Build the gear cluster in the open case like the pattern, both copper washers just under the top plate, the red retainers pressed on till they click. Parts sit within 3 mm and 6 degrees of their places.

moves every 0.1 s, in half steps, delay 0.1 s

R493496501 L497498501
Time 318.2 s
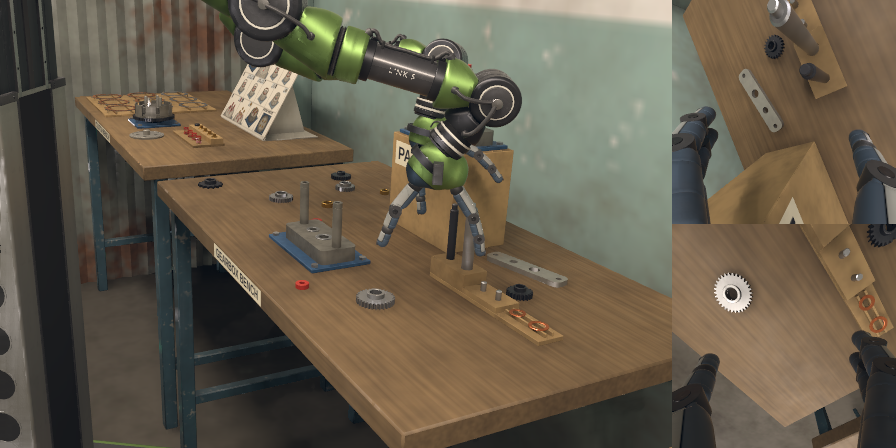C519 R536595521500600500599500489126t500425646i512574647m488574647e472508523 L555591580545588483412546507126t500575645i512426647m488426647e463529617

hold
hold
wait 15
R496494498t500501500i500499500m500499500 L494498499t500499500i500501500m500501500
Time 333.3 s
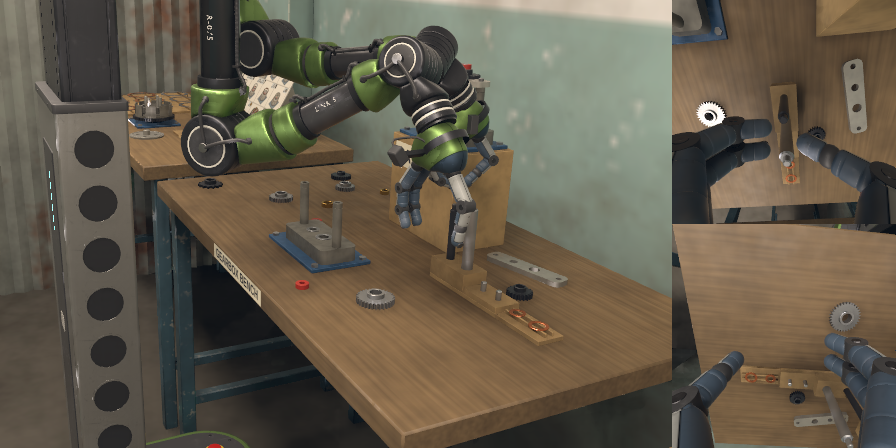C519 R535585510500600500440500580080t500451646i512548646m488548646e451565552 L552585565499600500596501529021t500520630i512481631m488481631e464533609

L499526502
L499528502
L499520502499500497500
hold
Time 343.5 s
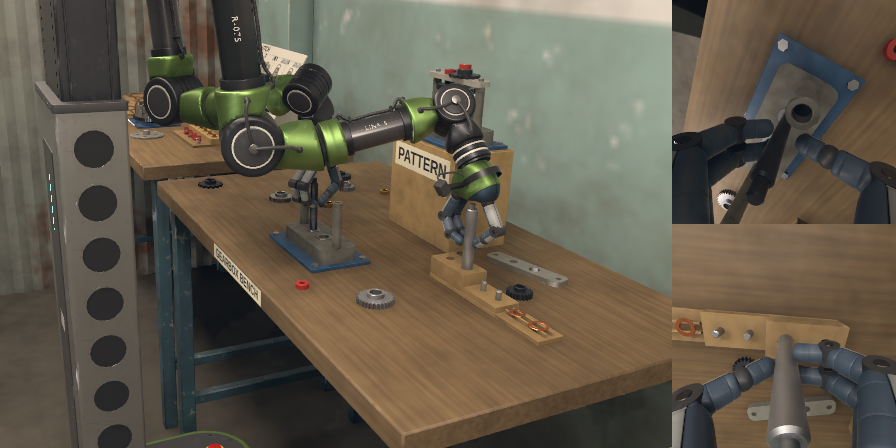C519 R558609554500600500440500580013t500484630i512514631m488515631e463565552 L489608602488598486564519574021t500520629i512482630m488481630e414565644

Rt500502498i500499499m500498499 L498416499
R498500499t500506495i500496497m500496497 L498408499t500499500
Rt500509495i500495497m500495497 L498416499
Rt500508496 L497444501
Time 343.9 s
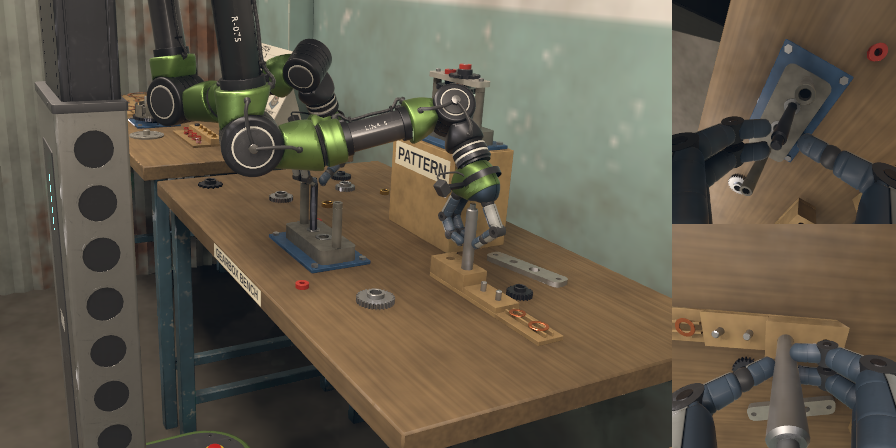C519 R558609554500600500440500580012t500485629i512514630m488514630e463565552 L489596602488598486564519574023t500521629i512481630m488480630e416565642

hold
Rm500494497 L497488501
hold
hold
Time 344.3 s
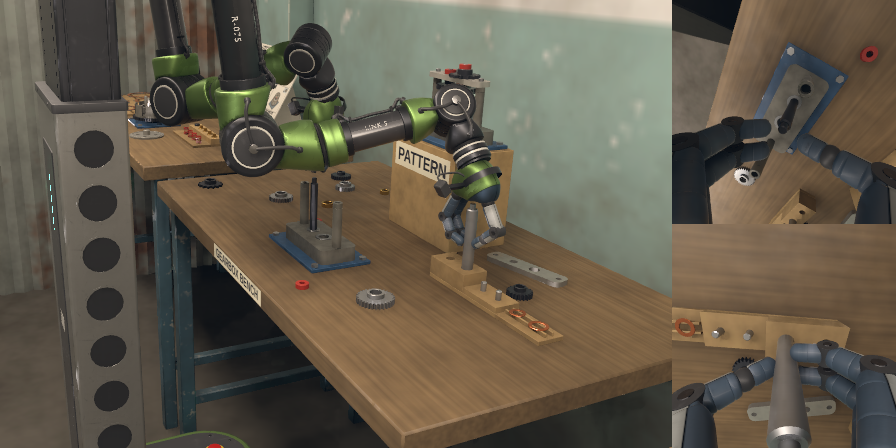C519 R558609554500600500440500580011t500486629i512514631m488514630e463565552 L489591602488598486564519574022t500520629i512481630m488480630e418564641

hold
R497480501 L504488515t500505500i500496500m500496500
R497462501 L511478534
R497444501i500494497m500493497 L524478566503502499500
R496436505501498498500t500508495i500493496m500492496 L536486594503502497500
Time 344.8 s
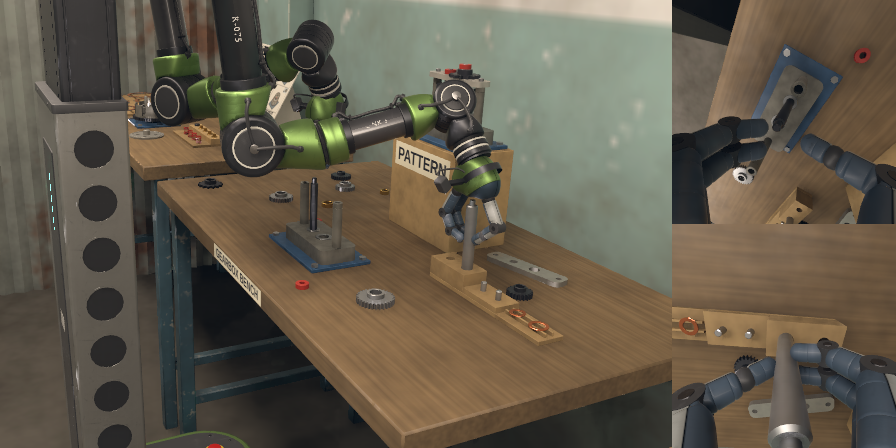C519 R558605554500600500440500580011t500486629i512514631m488515631e464565552 L491588607488598486565519574030t500525629i512477630m488477630e418564642

R489442515500490500500t500509495i500492496 L544502615504502495500
R483452527500480500500i500492495m500491495 L548512626504504495500
R473466540501470503500 L548520630504504495500
R464474549503462503500 L549524631504504495500
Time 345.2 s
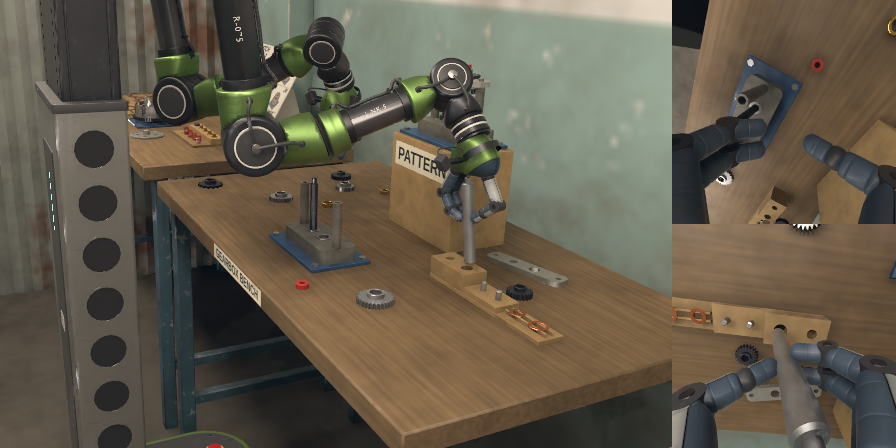C519 R556598556500600500435500576010t500487628i512514631m488514631e464565552 L498589623489599488566517573031t500525629i512477630m488476630e418564644

R458480553503458503500 L548526630504504495500
R453484553503456503500 L548528630505504494500
R447488553503456503500 L549530631507504494500
R443490551505456504500 L549532631
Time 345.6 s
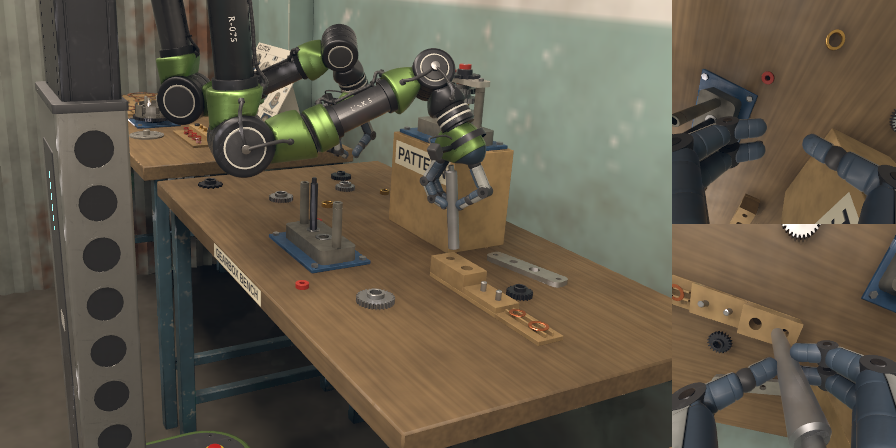C519 R550595565498600501419497559010t500487628i512514631m488514631e459565552 L507593644490599490568514572031t500525629i512477630m488476630e419564647

R440492549505456504500 L550534629505502494500
R439492547503456503500 L550534629505504494500
R434494547503456503500 L548536628505504494500
R431494545502456505500 L550536629
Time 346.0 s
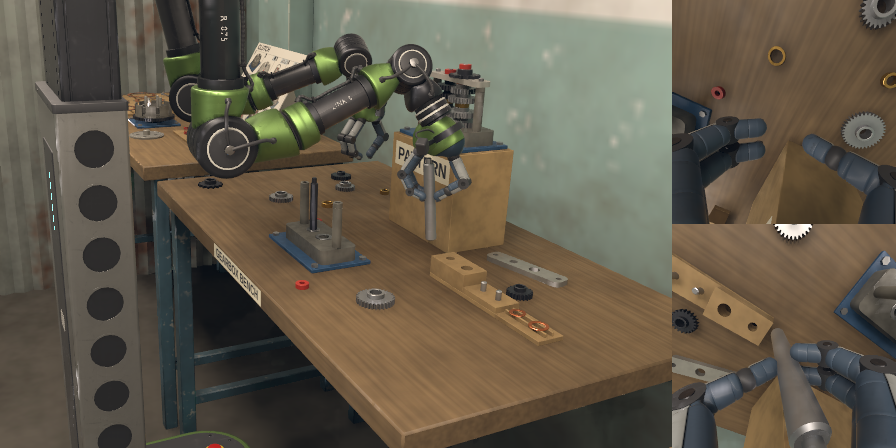C519 R541594573495600502407495538010t500487628i512514631m488514631e452565549 L515599665492599492569511571031t500525629i512477630m488476630e423564650

R430496542502454505500t500507497i500491495 L549536627504504495500
R426496541502454505500 L551536627505504494500
R422498539502456505500 L551536627507504494500
R419498537502456505500 L551538627507502494500
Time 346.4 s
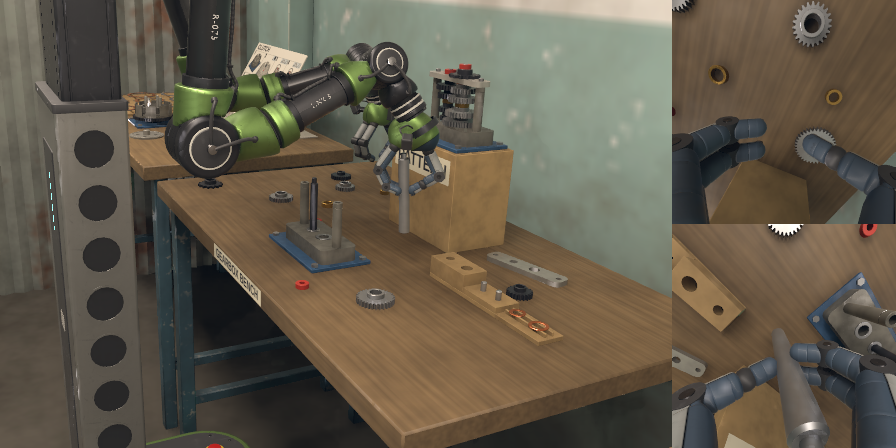C519 R529594580492600501401492513010t500487628i512514631m488514631e444565545 L524605686494600494571508570031t500525629i512477630m488476630e430562655

R417500536500456504500 L549538627505502494500
R413502535500456504500 L549538627505504494500
R410504533499456506500 L549538627
R406506531499456506500 L551536627504504495500
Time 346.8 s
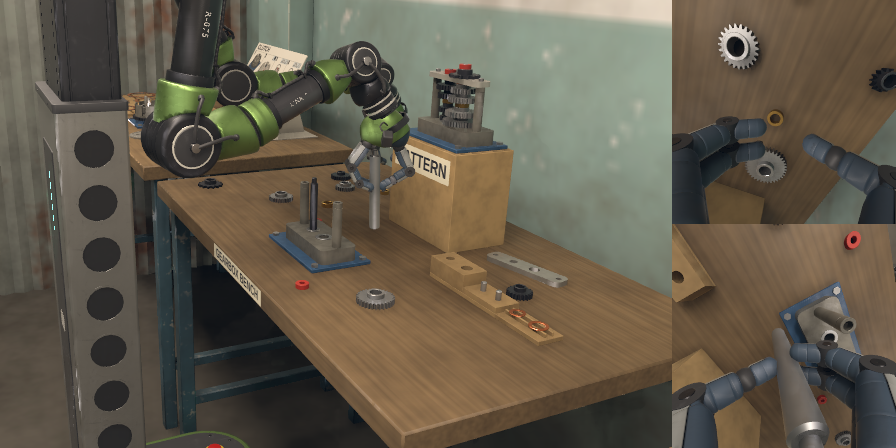C519 R516594586490599498401490488010t500487629i512514631m488514631e437563539 L532611707496600497572505569031t500525629i512477630m488476630e440558663

R403510528499456506500 L551536627505504494500
R404514526500456504500 L549536622
R416520520500464504500 L542532605505502494500
R432526513500472504500 L534524584504502495500
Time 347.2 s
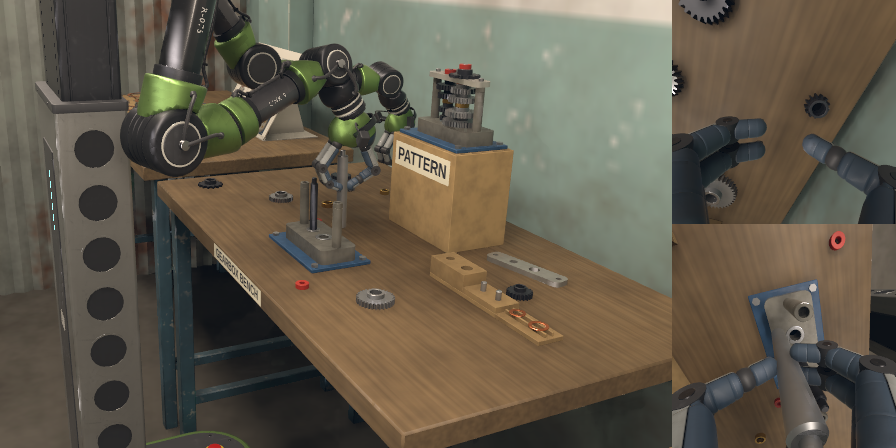C519 R501596591488599494407487464010t500487629i512514631m488514631e433560529 L540618727498600498574502567031t500525629i512477630m488476630e452550674

R457520507 L522514552
R477512502501492503500
hold
hold
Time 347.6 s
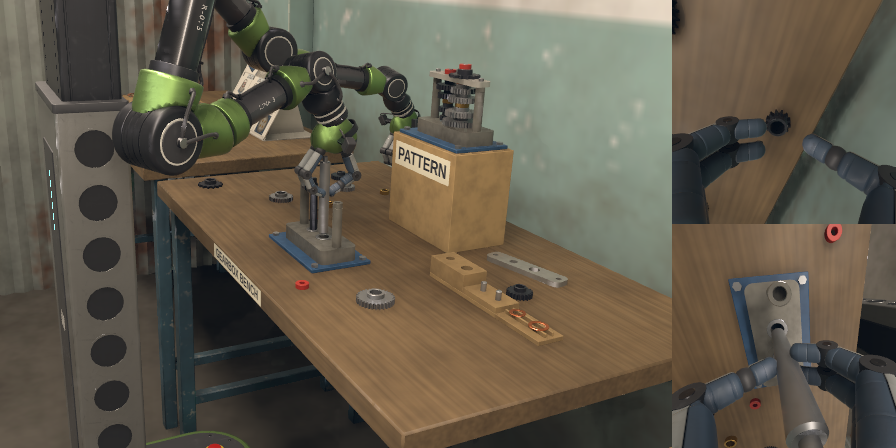C519 R494600592487599493411485456010t500487629i512514631m488514631e432558522 L544620736499600500574501567031t500525629i512477630m488476630e459541681

Rt500506498i500491494m500491494
hold
L498498499
hold
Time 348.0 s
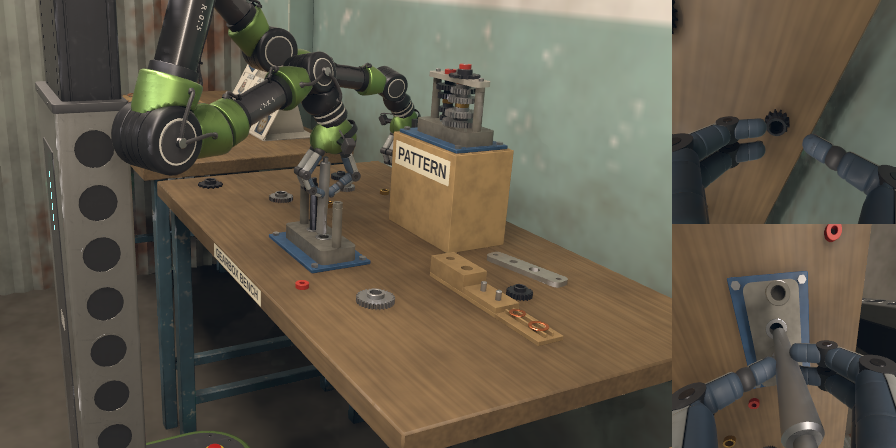C519 R494600592487599493412485456010t500486629i512513631m488514631e432558522 L544620736500600500574500567031t500525629i512477630m488476630e459541681

hold
L497498497
hold
L497498497
hold
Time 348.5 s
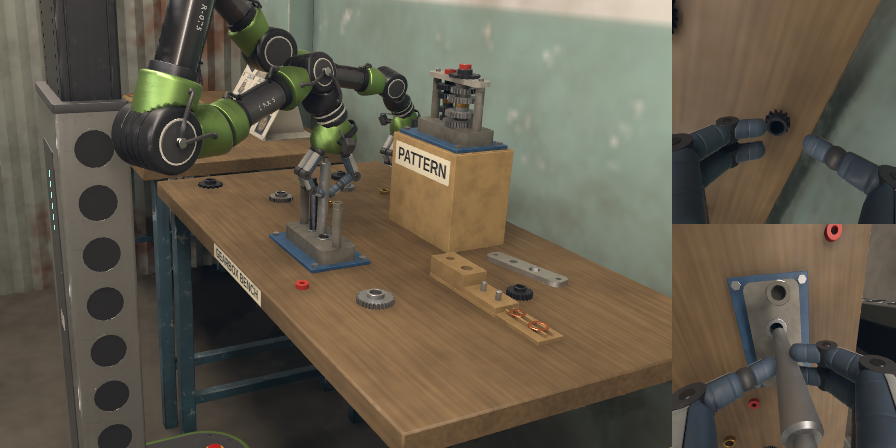C519 R494600592487599493412485456010t500486630i512513631m488514630e432558522 L544620736500600500574500567031t500525629i512477630m488476630e459542681

hold
R500498496502500496500 L496502498
R502498492503500493500 L494506495
R502500492 L492512494499500497500
R501502494 L493516492
R499504497 L494520495
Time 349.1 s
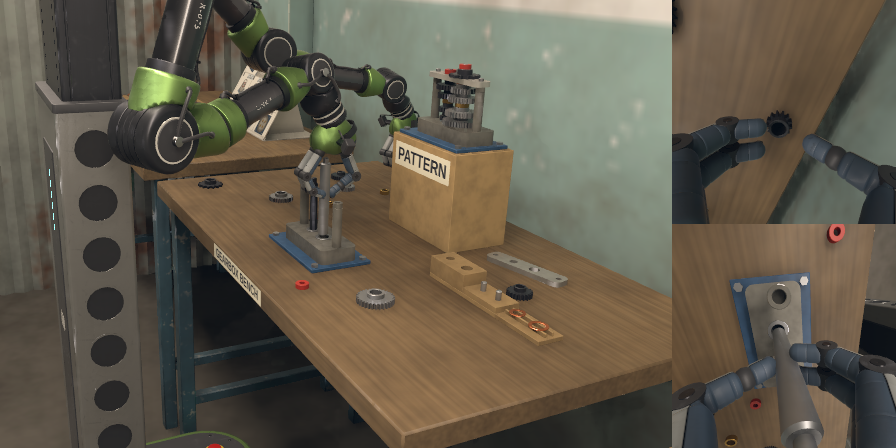C519 R494600591489599494411488456010t500486630i512513631m488514630e431557521 L544622735500600500574500567031t500525629i512477630m488476630e459542681

R498506499 L495522496
R498508499 L496522498
R498512499 L498520499
R498520499 L498518499
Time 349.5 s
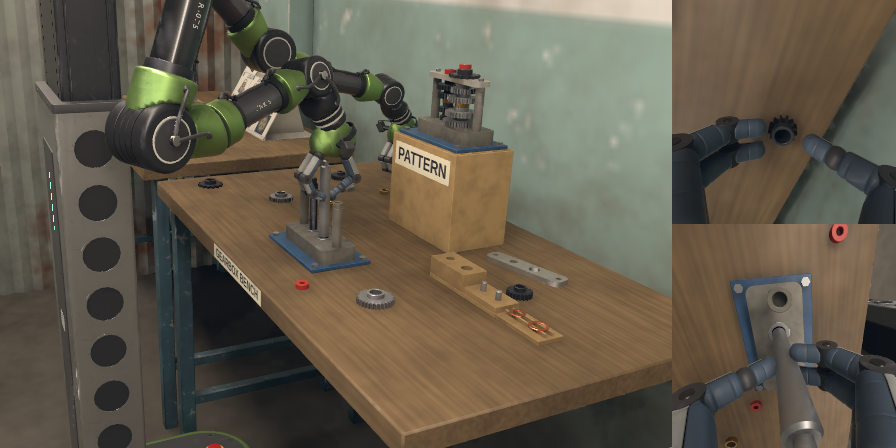C519 R495601591490599495411488456010t500486630i512513630m488514630e430557520 L543625735501600500574500567031t500525629i512477630m488476630e459542681

R498528499 L498514499
R498534499 L498510499
R498534499 L498508499
R498524499
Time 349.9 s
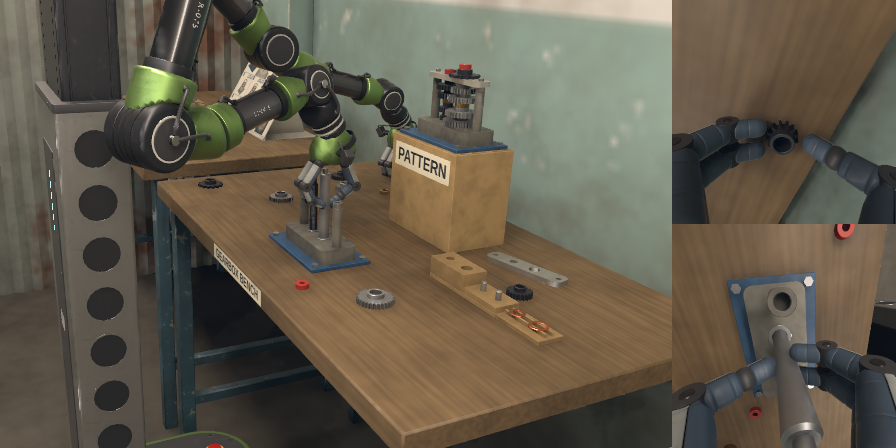C519 R495607591490599495411488456010t500486630i512513630m488514630e430557520 L543628735501600500574500567031t500525629i512477630m488476630e461540682

hold
hold
hold
R498502499t500506497i500494496m500494496 Lt500496500i500504500m500504500
Rt500502499i500498499m500498499 Lt500495500i500505500m500505500
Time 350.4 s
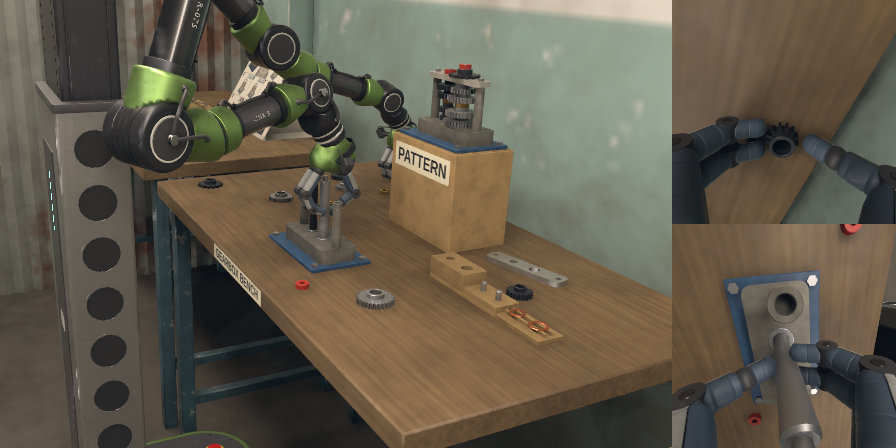C519 R495609591490599495411489456010t500486630i512513630m488514630e430556520 L543629735501600500574500567031t500525629i512477630m488476630e461540682

R498500499t500499500i500501500m500501500
R498498499t500497500i500502500m500502500 Lt500495500i500505500m500505500
R498490499t500496500i500503500m500503500 Lt500495500i500505500m500505500
R498478499t500495500i500504500m500504500 Li500505500m500505500
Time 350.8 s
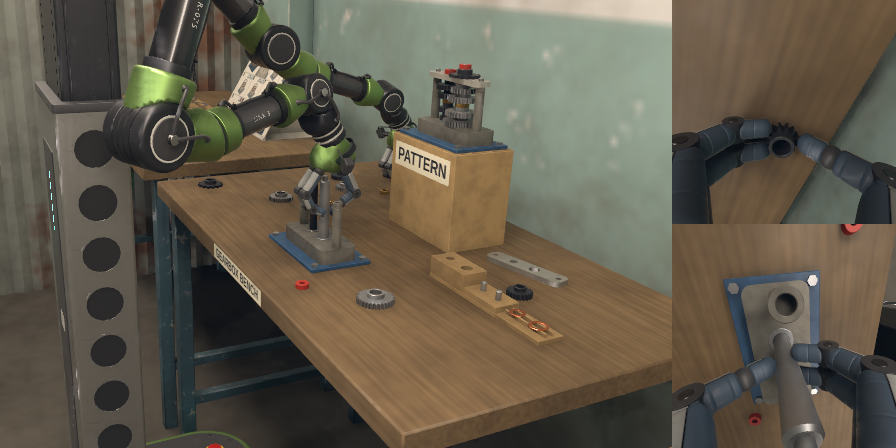C519 R495609591490599495411489456013t500485630i512514630m488515631e430557520 L543629735501600500574500567021t500520629i512482630m488481630e461540682

R498458499t500493500i500508500m500507500 Lt500500501i500500501m500500501
R498440499m500505500 Lt500497498i500502499m500502499
R498420499i500504500 Lt500492495i500505497m500505497
R498408499 L498500499t500489493i500507495m500508495
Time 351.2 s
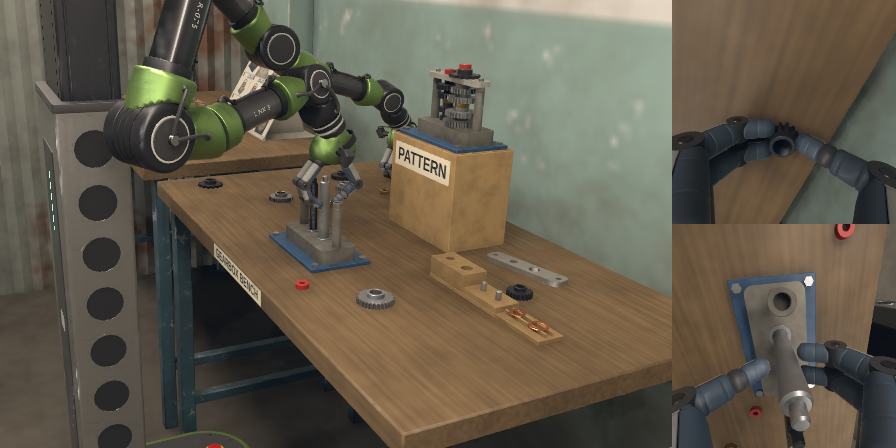C519 R495602591490599495411489456027t500477630i512522630m488521631e430557520 L543629735501600500574500567017t500518630i512484631m488483631e461540682

R498414499 Lt500491494i500507496
R498430499500500500500 Lt500491496i500508496m500508496
R498456499 Lt500492497m500509496
R497476497
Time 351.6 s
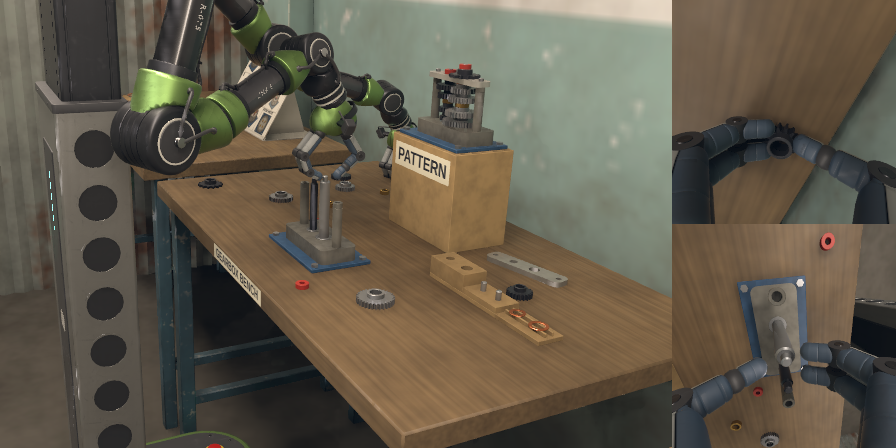C519 R495590591490599495411489456028t500476630i512522630m488522631e432558522 L543629735501600500574500567015t500516627i512484630m488483631e461540682

hold
R498496499
hold
hold
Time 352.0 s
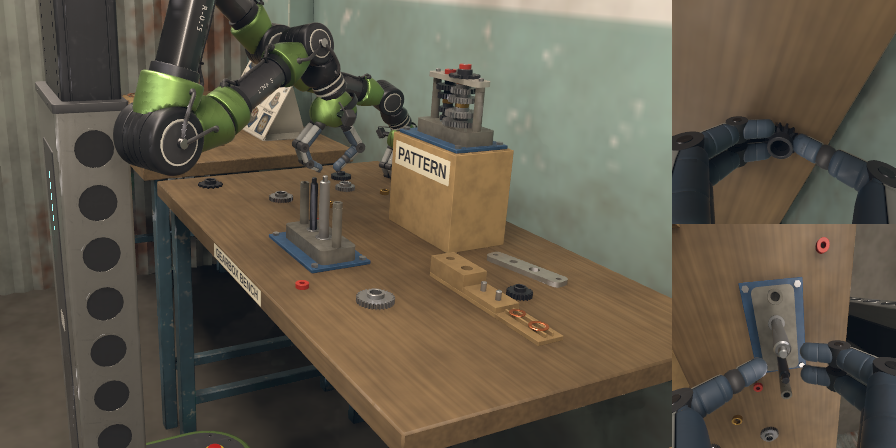C519 R494587591490599495411489456028t500476630i512522630m488522631e432558523 L543629735501600500574500567015t500516628i512484630m488483631e461540682

hold
R503502488500510500500t500504500i500496500m500496500 L495486491
R509504476501520498500t500505500i500495500m500495500 L490474480500502500500
R519508460501532498500t500505500 L481462456
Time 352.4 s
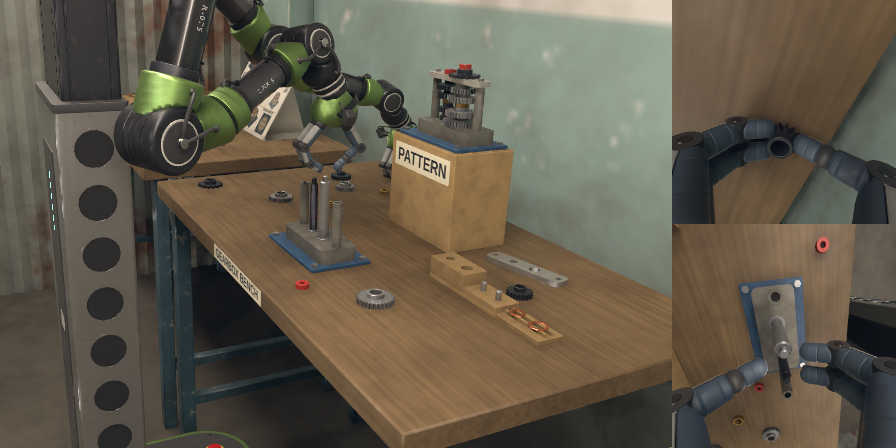C519 R495587590490599495410489458025t500478630i512521630m488520631e432559523 L543628734501600500574500567015t500516628i512484630m488483631e461540682

R525508452501540498500t500503498i500498499m500498499 L471456434500504500500
R530510445501546498500t500501500i500499500m500499500 L463456414500504500500
R534512445501550498500 L459456404500506500500
R539512445500550496500 L458460397500506500500
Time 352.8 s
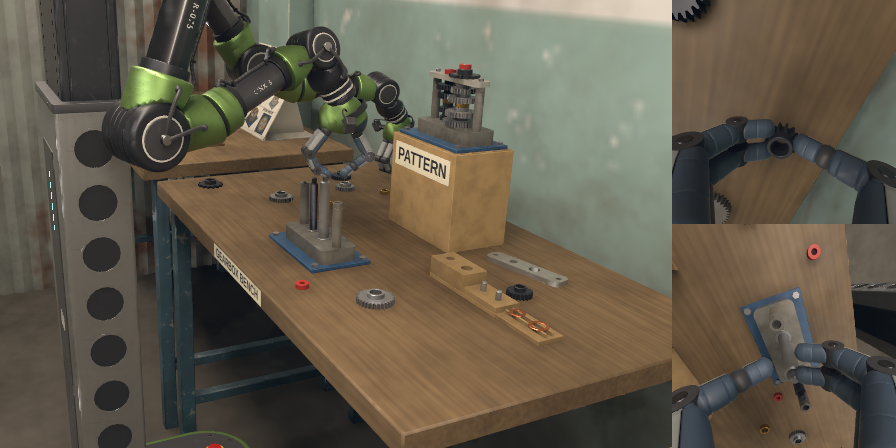C519 R499589583490599498403490479018t500482629i512518630m488517630e427557524 L539622724501600500576499565015t500516628i512484630m488483631e451550674

R540512446500550496500 L457462394499506502500
R542512447498550495500 L457464394499506502500
R543512450499550497500 L457464394499506502500t500493498i500509496m500509495
R545512450499550497500 L455464393499506502500
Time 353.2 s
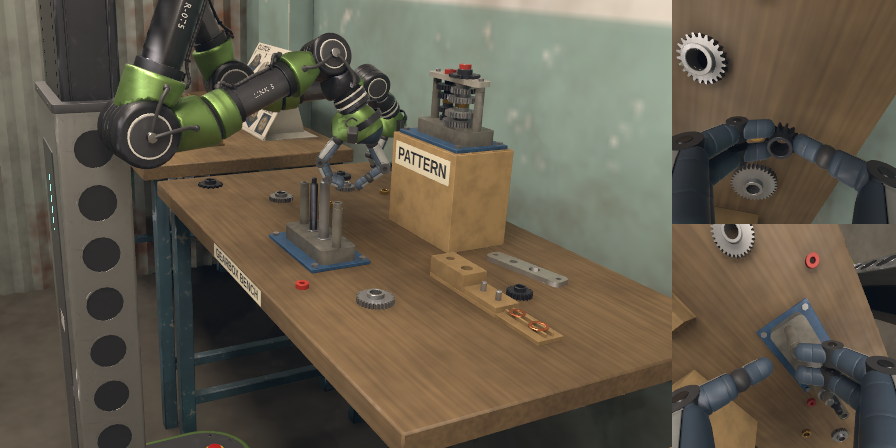C519 R507591574492600502401491510018t500482630i512517630m488517630e423558531 L531615705501600500578499562015t500516628i512484630m488483631e437559662

R545512450499550497500 L455466393499506502500
R548512449497550497500 L456466396499506502500
R550512450497550497500 L456468396500506500500
R551514451497550497500 L457468394500506500500
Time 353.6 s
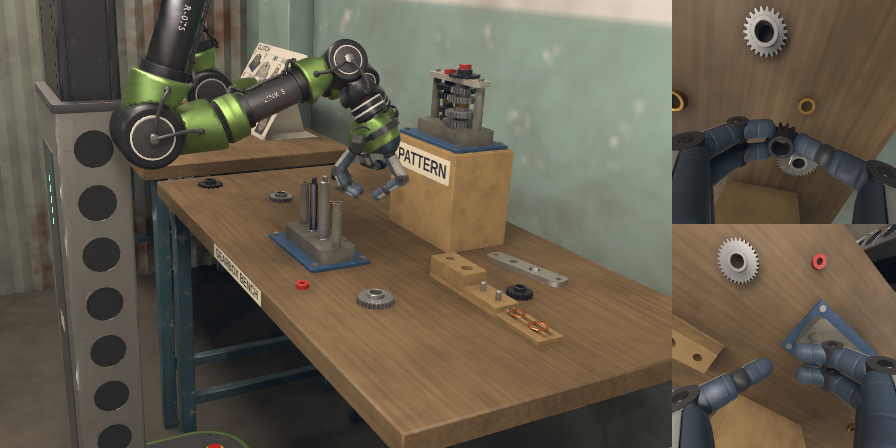C519 R514593567493600503406492534018t500482630i512517630m488517630e425559537 L525610690501600500580499560015t500517629i512484631m488483631e429562656

R552514454497550497500 L455468393500506500500
R552514454497550497500 L455468393499506502500
R554514455497550497500 L454468395499506502500
R556514455498550499500 L455470393497506501500
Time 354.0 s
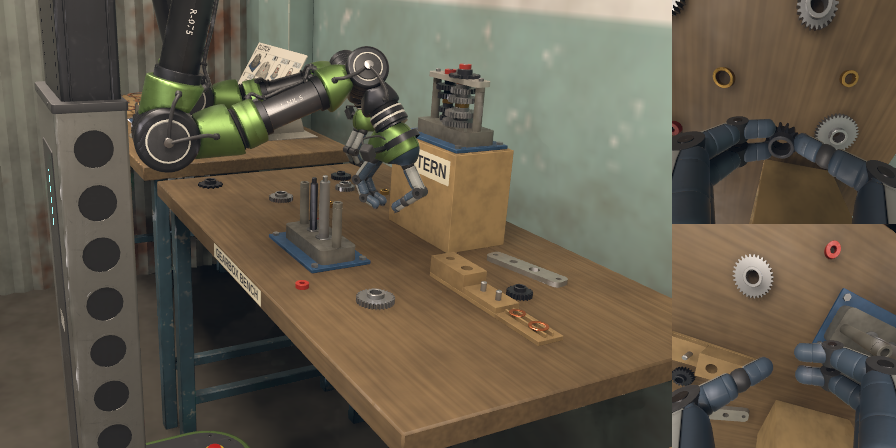C519 R523595559495600504419494559018t500482630i512517630m488517630e430562543 L518605673501600501582499557015t500517629i512484631m488484631e420564651

R559514459498550499500 L457470394497506501500
R560516457496552498500 L457470394497506501500
R561516460496550498500 L455472393499506502500
R563516459496550498500 L455472393500506500500
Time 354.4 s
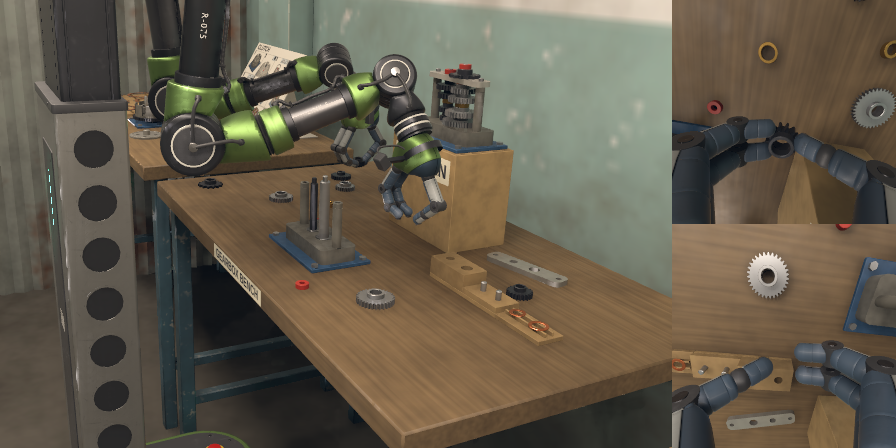C519 R532598552497600504439495579018t500482630i512517630m488517630e440564548 L511600656500600500584500555015t500517629i512484631m488484631e413565649

R563518459496550498500 L455472393500506500500
R565518460496550498500 L455472393500506500500
R566520462496550498500 L455474393499506502500
R570522464496550498500 L453474392499506502500
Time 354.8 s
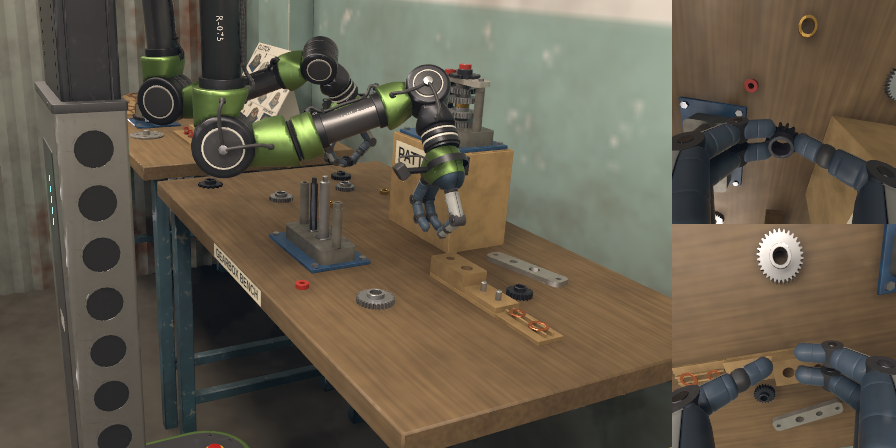C519 R543601546499600503464496593018t500482630i512517630m488517630e452565550 L504596638501600501586499552015t500517629i512484631m488484631e409565649

R571524465496550498500 L455474393497506501500
R571526465496550498500 L455476393497508501500
R573530466496550498500 L455480393
R575536466496550498500 L455482393499506502500
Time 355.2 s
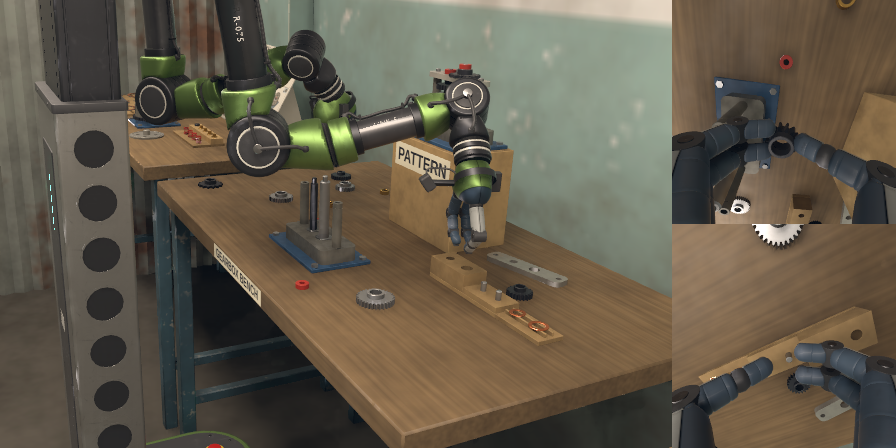C519 R557607539500600502495498600018t500482630i512517630m488517630e470564551 L496592619501600500588499548015t500517629i512484631m488484631e409565648

R576544469497548501500 L455488398499506502500
R565550475497540501500 L463498414
R548552482498530499500 L470506436500504500500
R527538490498518499500 L481508460
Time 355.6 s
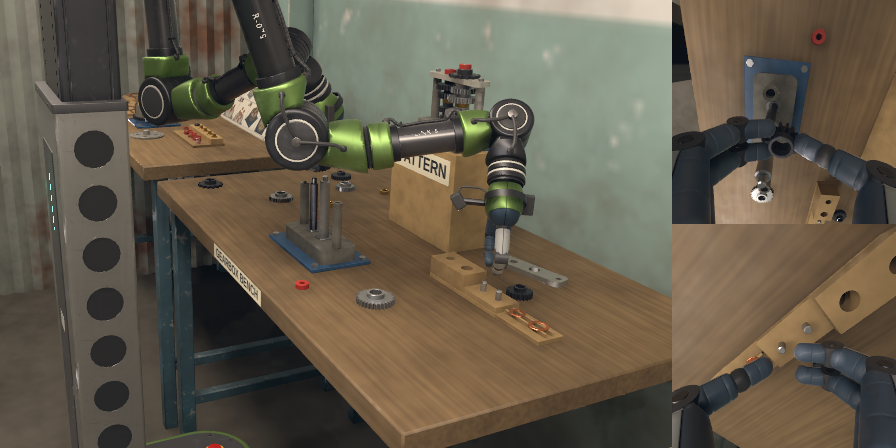C519 R567613535499600501517499599018t500482630i512517630m488517630e482561551 L491591605500600501589500546015t500517629i512484631m488484631e410565646

R511520496
hold
hold
hold
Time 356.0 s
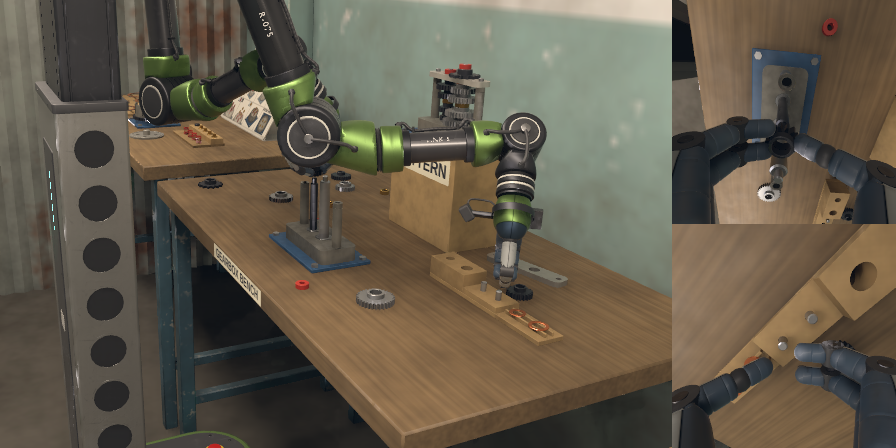C519 R569617534500600500522500597018t500482630i512517630m488517630e487560551 L489592601500600501589499545015t500517629i512484631m488484631e411565645

hold
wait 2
L497500503
hold
hold
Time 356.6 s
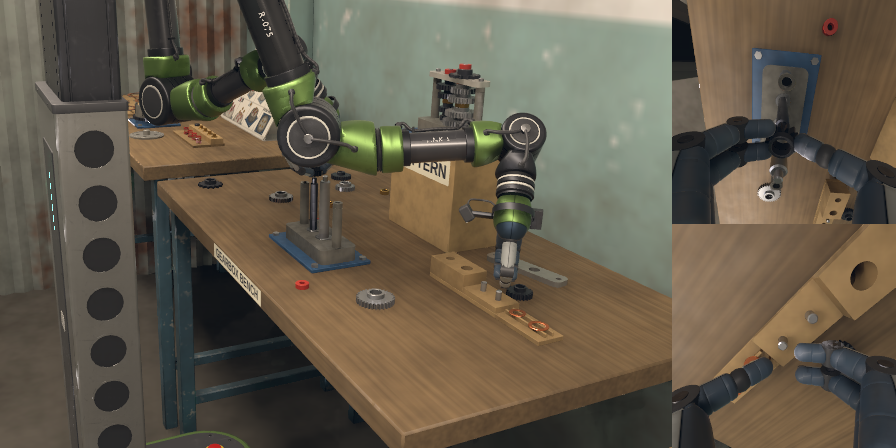C519 R570617534500600500522500597018t500482630i512517630m488517630e487560551 L489592601500600501589500545015t500517629i512484631m488484631e411565645

hold
L497498501
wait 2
R497500501 L497498501499500502500
R497504501 L497500501500500504500
R496506500 L497500503501500507500
R495508502 L497500503500500509500
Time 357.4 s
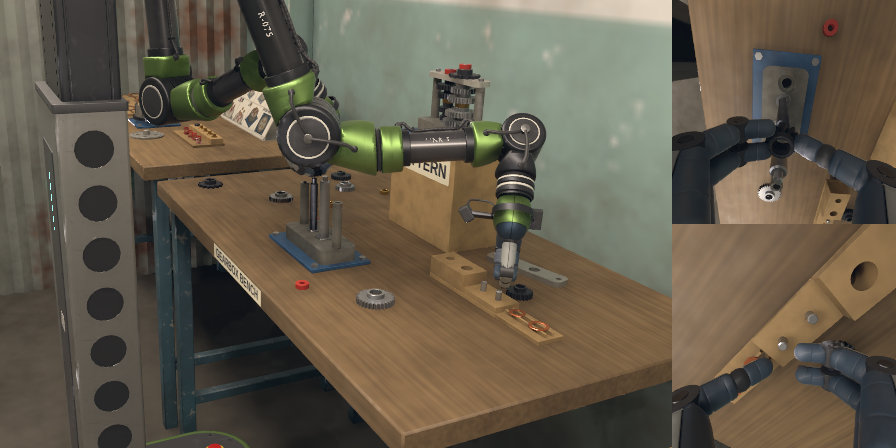C519 R570618534500600500522500597018t500482630i512517630m488517630e487560551 L489592602499600500589501545015t500517629i512484631m488484631e411565645

R495510502 L498502504500500509500
R495512502 L499504502501500507500
R497512501 L499512502502500505500
R497512501 L497522501
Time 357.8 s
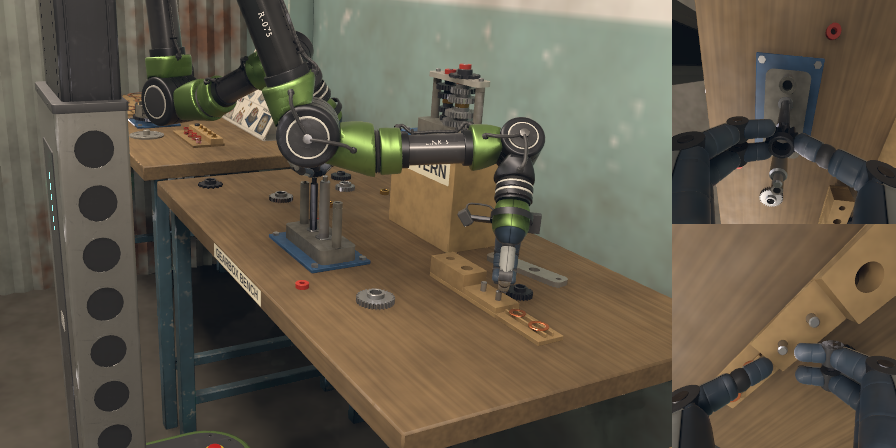C519 R569620534500600500522500597018t500482630i512517630m488517630e487560551 L489592602494600501589505545015t500517629i512484631m488484631e413565644

R497512501 L497530501
R497510501 L496538500
R497508501 L496550500
R497506501 L496560500t500493497i500509494m500509494
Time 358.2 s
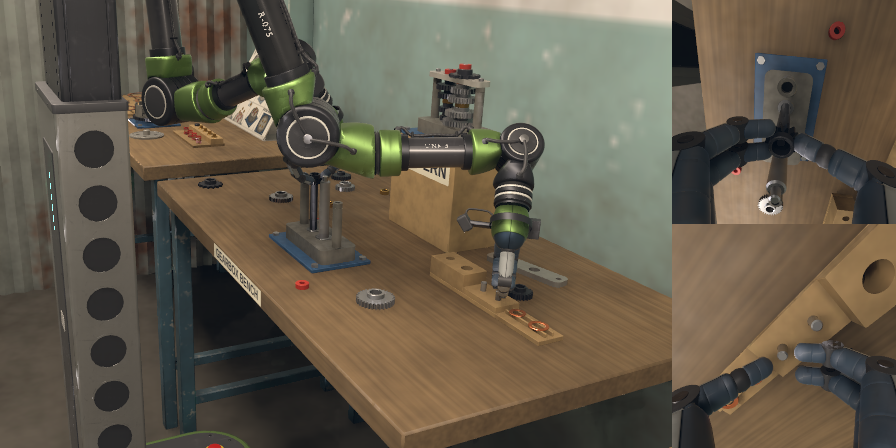C519 R569622534500600500522500597018t500482630i512517630m488517630e487560551 L489598602493600502589506545015t500517629i512484631m488484631e412565644

R497506501 L497572501
R497506501 L497578501
L497570503
R497504501 L497554503
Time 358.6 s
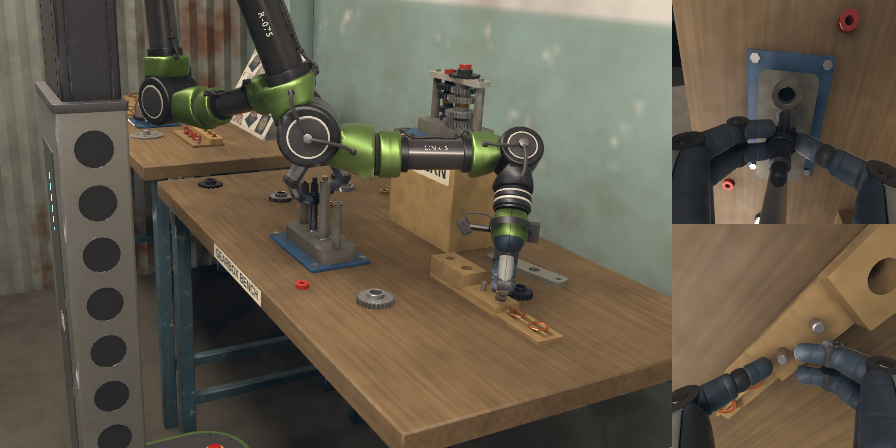C519 R569623534500600500522500597018t500482630i512517630m488517630e487560551 L489608602493600502589506545016t500517629i512484630m488484630e410565645

L497532501
hold
hold
hold
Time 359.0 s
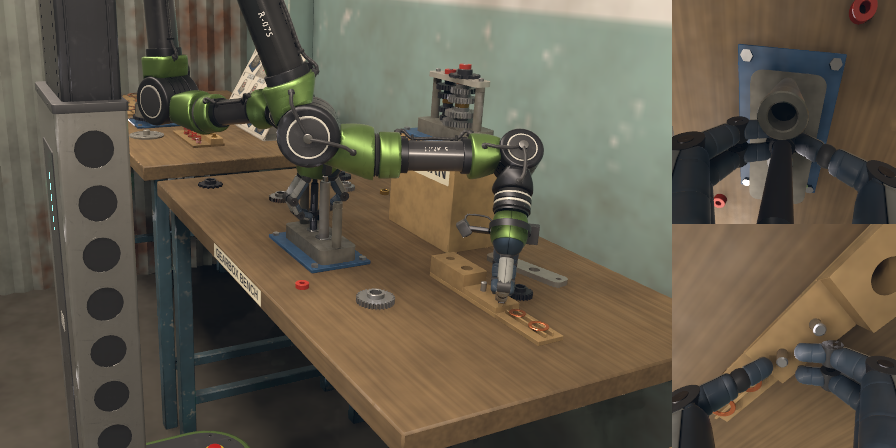C519 R569624534500600500522500597018t500482630i512517630m488517630e487560551 L489615602493600502589506545016t500517629i512484630m488484630e409565646

hold
Rt500505500i500495500m500495500 L497498501t500496499i500504498m500505498
L497494501t500501500i500501500m500501500
Rt500505500i500495500m500495500 L497486501t500502500i500498500m500498500
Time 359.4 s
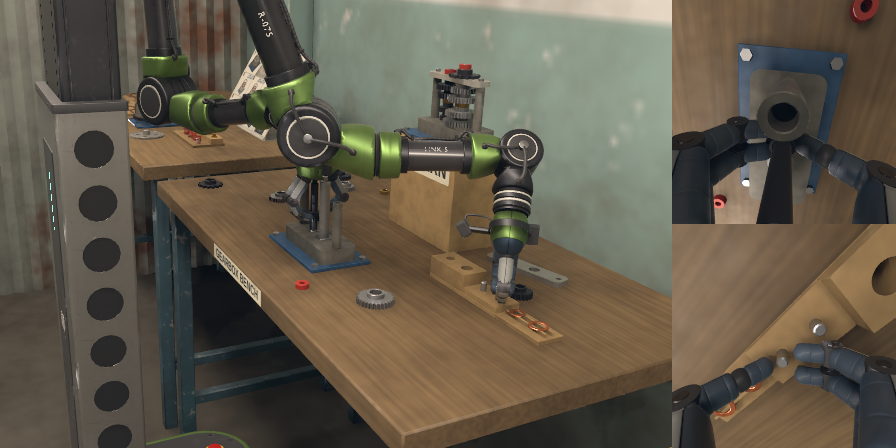C519 R569624534500600500522500597012t500485630i512515631m488514631e487560551 L489615602493600502589506545016t500518630i512484631m488484630e409565646

Rt500505500i500495500m500495500 L497474501t500503500i500497500m500497500
Rt500505500i500495500m500495500 L497452501t500503500i500496500m500496500
Rt500505500i500495500m500495500 L497432501t500505500i500494500m500494500
Rt500500499i500499500m500495500 L497410501
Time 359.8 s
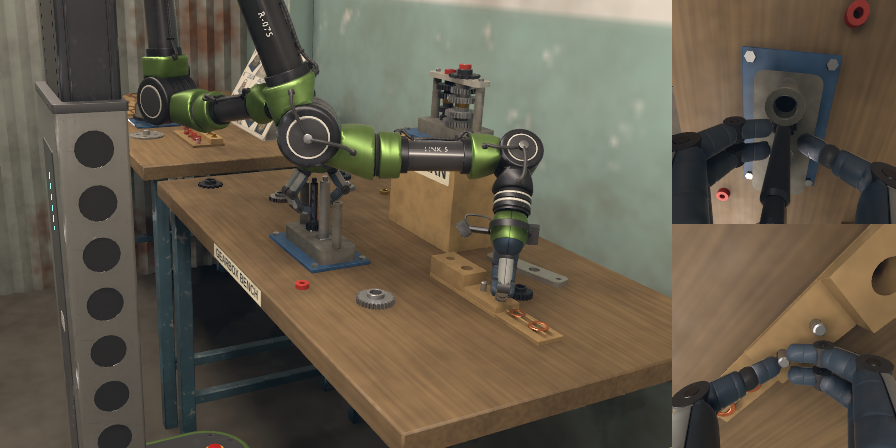C519 R569624534500600500522500597004t500489630i512511631m488509631e487560551 L489610602493600502589505545023t500521630i512481631m488481630e410565646

Rt500501499i500499499m500500499 L497400501m500497500
Rt500503498i500497498m500500499 L497406501i500498500
Rt500504498m500500499 L497424501
L497450501
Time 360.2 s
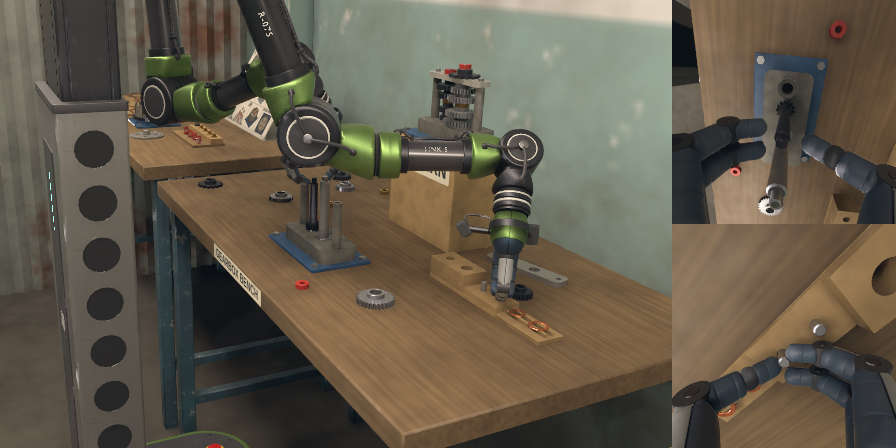C519 R569624534500600500522500597002t500490629i512510631m488507630e487560551 L489595602493600501589505545030t500524630i512477631m488477630e412565644

hold
hold
hold
hold
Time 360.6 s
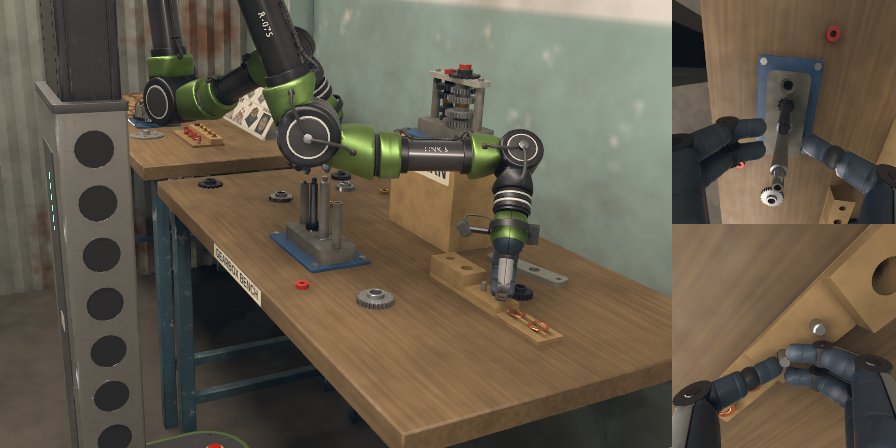C519 R569624534500600500522500597001t500490629i512510631m488507630e487560551 L489591602493600502589506545030t500524630i512477631m488477630e414565643

R498484499 L491502514t500501500i500499500m500499500
R495472502 L487508529499500497500
R485458508501492498500 L488514554
R469452519501480498500 L497518573
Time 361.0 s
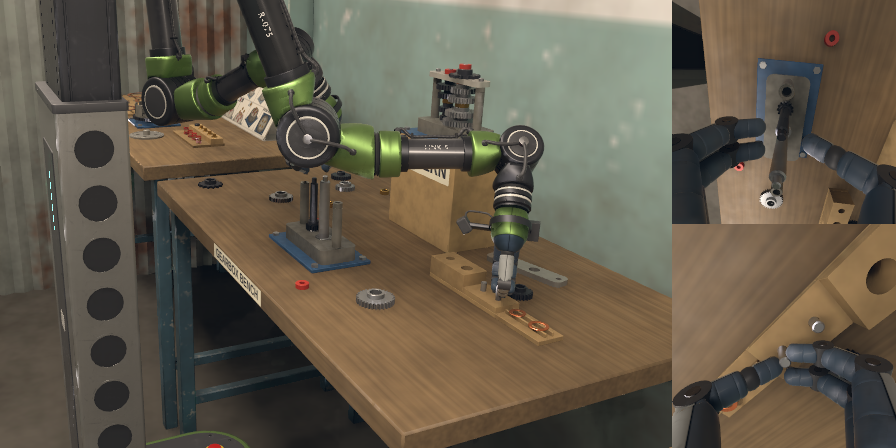C519 R569622534500600500522500597001t500490629i512510631m488507630e487560551 L488591605493600501589505545032t500525630i512476631m488476631e412565644

R453450531501468498500 L511518586499500497500
R438452539503458499500 L524518591500500496500
R431456545503454499500 L535518591500500496500
R428458546502452501500 L543518588
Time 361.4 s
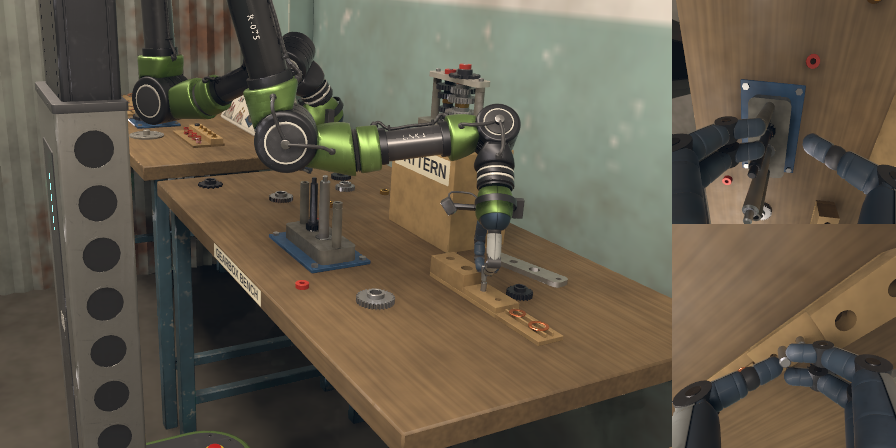C519 R562614539501600501505499600001t500490629i512510631m488507630e478563552 L491594618495600501589504545032t500525630i512476631m488476631e406565649

R428462546502450501500 L548518586500500496500
R428464546504450502500 L552518583
R428466546504450502500 L554516583
R428466546504450502500 L557516582
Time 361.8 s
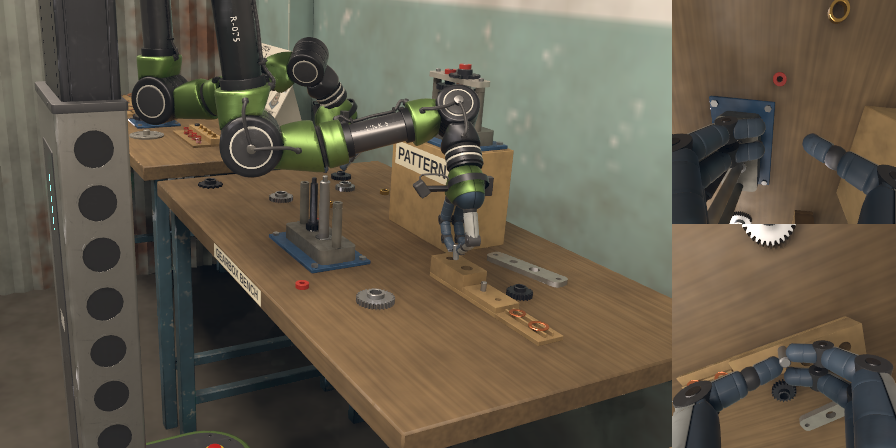C519 R550608547500600503477498597001t500490629i512510631m488507630e463565552 L499597632496600500589503545032t500525630i512476631m488476631e406565649

R428468546504450502500 L560516581502500496500
R428468546504450502500 L563516578
R428470546504450502500 L563516578500500496500
R428470546504450502500 L564516576
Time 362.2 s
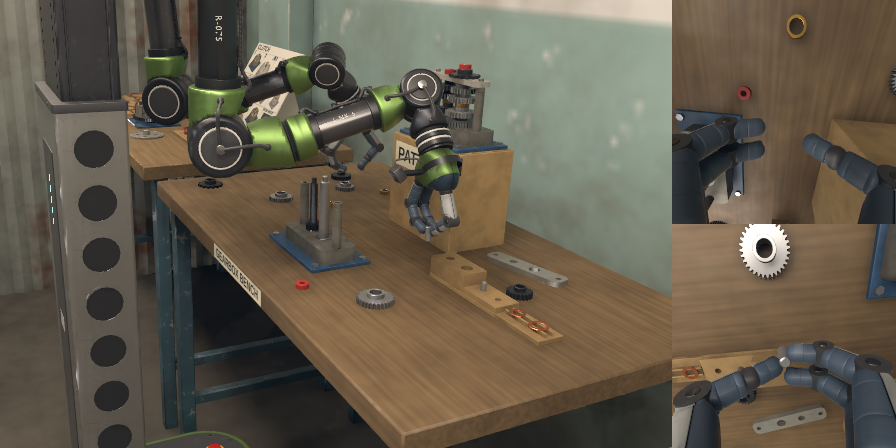C519 R539603554498600504451496587001t500490629i512510631m488507630e450565550 L509600645497600500589503545032t500525630i512476631m488476631e411565648

R428472546504450502500 L565518574
R428472546504450502500 L567518573
R428472546501450503500 L567520573502500496500
R428474546501452503500 L568520571
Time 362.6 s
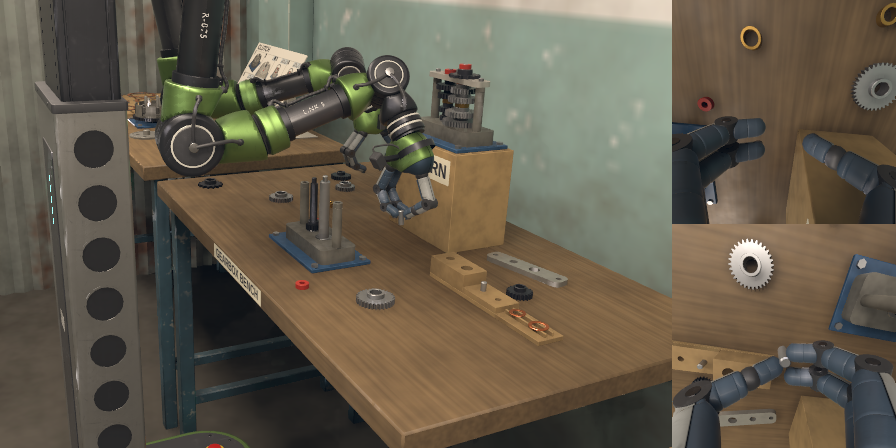C519 R528598562496600504429494570001t500490629i512510631m488507630e439564545 L520604657498600500589502545032t500525630i512476631m488476631e419564649

R428474546503452503500 L567522569
R429476544503450503500t500502500i500496498 L569522570
R429478544503450503500 L568526567499500497500
R429480544503450503500 L568528567
